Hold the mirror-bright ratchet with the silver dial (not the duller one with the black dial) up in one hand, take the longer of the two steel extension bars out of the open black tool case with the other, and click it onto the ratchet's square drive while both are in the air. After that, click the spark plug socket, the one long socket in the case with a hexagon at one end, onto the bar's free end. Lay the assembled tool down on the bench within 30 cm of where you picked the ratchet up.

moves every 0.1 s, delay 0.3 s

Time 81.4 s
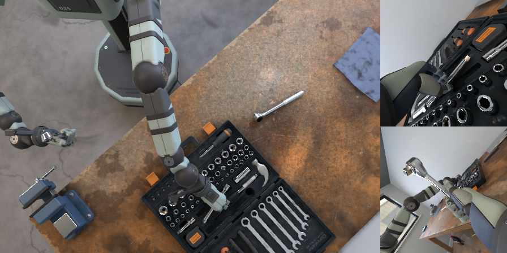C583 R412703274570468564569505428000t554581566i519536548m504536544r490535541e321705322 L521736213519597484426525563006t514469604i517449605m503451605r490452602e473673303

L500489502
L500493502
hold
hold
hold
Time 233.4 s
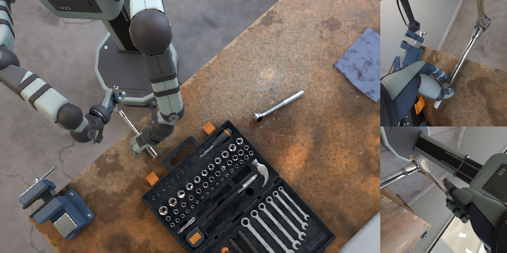C583 R451723298585548521464525590000t554581566i519537550m504536544r490535539e376672310 L460742264507600497591494542032t513483604i517439605m503438606r489440602e478640317

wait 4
L501499500500498500500
L504499496500496501500
L507499492500493502500
L509500489500491503500
L511500488500491503500
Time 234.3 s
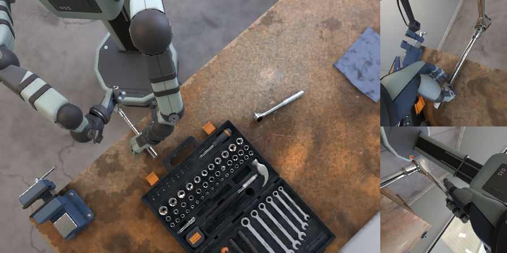C583 R451723298585548521464525590000t554581566i519537550m504536544r490535539e376672310 L460742264507600498590495544036t513485604i517437605m503436606r489437602e479640317

L511499488501491503500
L510499489501491503500
L508499491500492503500
L505499494500495502500
hold
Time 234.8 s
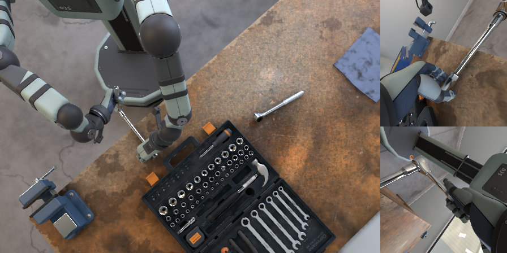C583 R451723298585548521464525590000t554581566i519537550m504536544r490535539e376672310 L465742257502600500582498557036t513485604i517437605m503436606r489437602e485644316

hold
hold
hold
hold
L498499502t500497500i500503500m500503499r500502500
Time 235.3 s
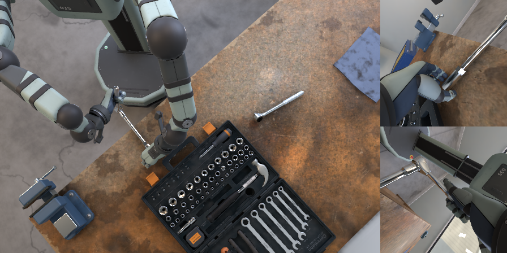C583 R451723298585548521464525590000t554581566i519537550m504536544r490535539e376672310 L467743255500600500579500562036t513485604i517437605m503436606r489437602e486645316

L497500503t500492499r500505500
Lt500498500i500501500r500502500
Lt500497500i501502500m500504500r500503500
L499498502t500497500i501504500m500504500r500506500
Lm500504500
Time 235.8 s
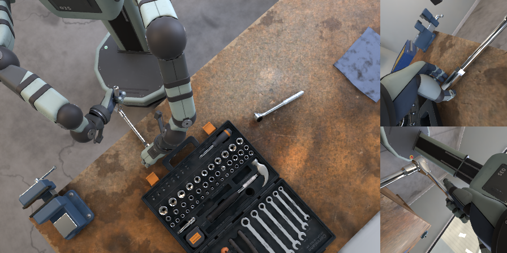C583 R451723298585548521464525590000t554581566i519537550m504536544r490535539e376672310 L467743255500600500579500562029t513481604i517439605m503439605r489440602e486645316

Lt500496500i500504500m500505500r500506500
Li500504500r500506500
Lt500497500i500504500m500505500r500506500
Lt500501500i500504500m500499500r500506500
Lt500495499m500502499r500501500
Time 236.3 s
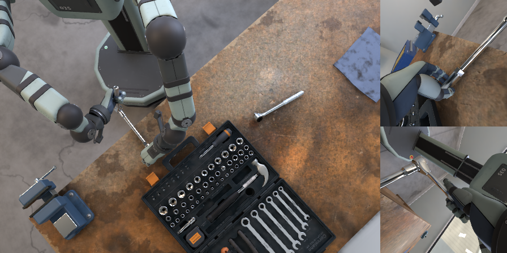C583 R451723298585548521464525590000t554581566i519537550m504536544r490535539e376672310 L467743255500600500579500562021t513477604i518444605m503445605r489447602e486644316

Lt502480493i499510496m501505497
Lt504467485i499517493m501510496
Lt504465482i499520491m501511496
hold
Li498521491m500513495r500501500
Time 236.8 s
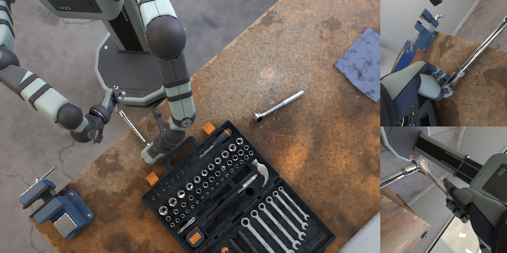C583 R451723298585548521464525590000t554581566i519537550m504536544r490535539e376672310 L467743255500600500579500562016t513475604i518446605m503446604r489451603e486644316

hold
Lt505469484
hold
hold
hold
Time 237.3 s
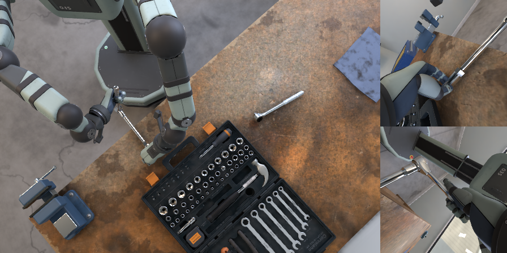C583 R451723298585548521464525590000t554581566i519537550m504536544r490535539e376672310 L467742255500600500579500562012t513472603i513447604m503447605r489451603e486644316

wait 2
Lt504469484i503521491
hold
L500502502
Lt502472486i495516493
Lt503478489i493512495m500508496
L500500500500500500500t503482492i494510496m500507497
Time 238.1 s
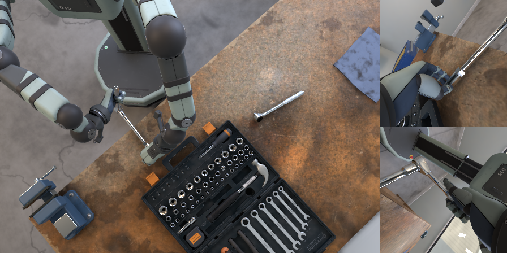C583 R451723298585548521464525590000t554581566i519537550m504536544r490535539e376672310 L466741255500600499579501562008t513469602i523449604m503448605r489452603e486644316

Lt503487495i498508497m501506497
Lt502493498i500505499m501504499
Lt501502501i500500501m501500500
Lt500506502i500497501m500499501
Lt500506502m500498501r500499500
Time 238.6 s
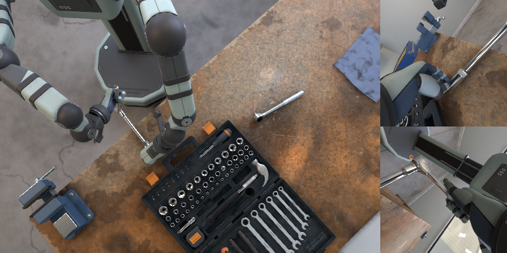C583 R451723298585548521463525590000t554581566i519537550m504536544r490535539e376672310 L467740255499600499579501562000t513463600i517452603m503450604r489452603e486643317

Lt500509503i500494501m500495501r500495500
Lt500513502i500490501m500491500r500489500
Lt500514502i500489501m500490501r501491500
Lt500511501i500491501r501491500
Lr500494500
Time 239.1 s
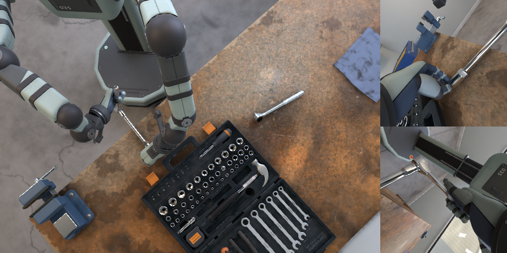C583 R451723298585548521464525590000t554581566i519537550m504536544r490535539e376672310 L467741255499600499579501562012t513472603i517448605m504447605r489449603e486644316

Lt500502500i500498500
hold
hold
hold
hold
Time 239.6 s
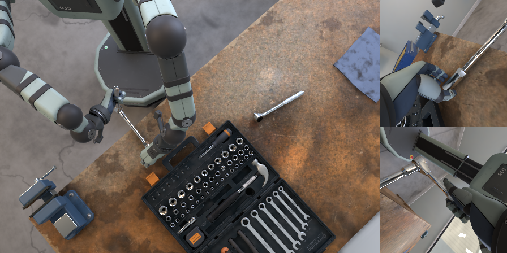C583 R451723298585548521464525590000t554581566i519537550m504536544r490535539e376672310 L467741255500600499579501562034t513484605i517437606m504438606r489437603e486644316

hold
hold
hold
L499500502
L498503502
L498506502500500499500
L498505500
L498503500
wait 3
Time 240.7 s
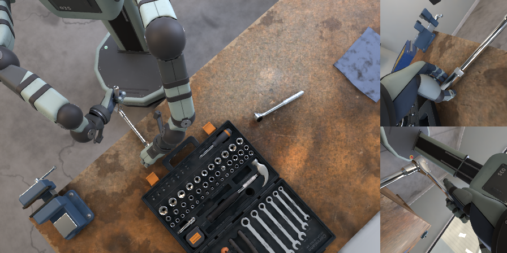C583 R451723298585548521464525590000t554581566i519537550m504536544r490535539e376672310 L466744255500600499579500562034t513484604i517437605m504438606r489437603e485645315

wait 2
L499499500t500499500i500501500m500501500r500502500
L500499499t500493499i500504499m500503499r500506500
Lt500498500i500502500m500502500r500502500
L500499501t500496500i500504500m500505500r500504500
Lt500497500i500504500m500505500r500506500
Li500505500m500506500
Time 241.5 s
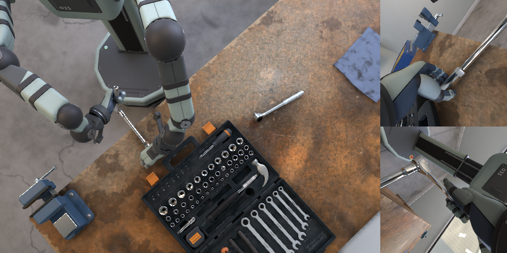C583 R451723298585548521464525590000t554581566i519537550m504536544r490535539e376672310 L466744254500600499579500562031t513482604i517438605m504439605r489439603e485646315

Lt500496500i500505500m500505500r500506499
Li500504500m500505500r500506499
Lt500501500i500505500m500500499r500506500
Li500505500r500505500
Lt500493498i500503499m500503499r500502500
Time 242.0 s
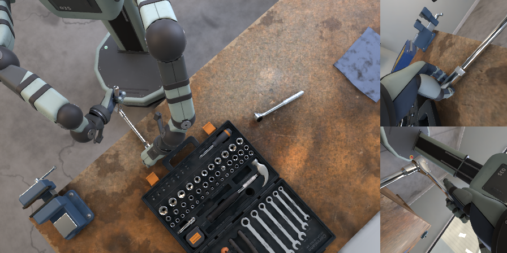C583 R451723298585548521464525590000t554581566i519537550m504536544r490535539e376672310 L467744254500600499579500562019t513478604i517445605m504446606r489448602e485646315

Lt502477493i500510496m500508498
Lt504465484i499517492m500511496
Lt505463482i499520491m500512495
Lt504465482i500521490m500513494
hold
